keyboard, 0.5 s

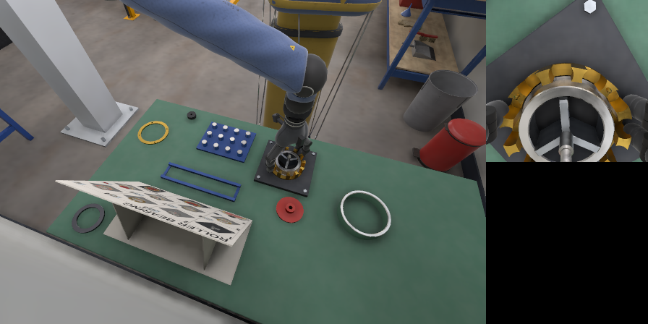R 151 665 463, 2 100 -2, 84 0 54, 113, tips 0 -69 177, 15 63 178, -15 69 179. Base. Camera 707, 0 83 56, 100 0 0

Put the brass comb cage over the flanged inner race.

> a1 f1 z11 thumb 0 -34 0 index 0 29 0 middle 0 27 0
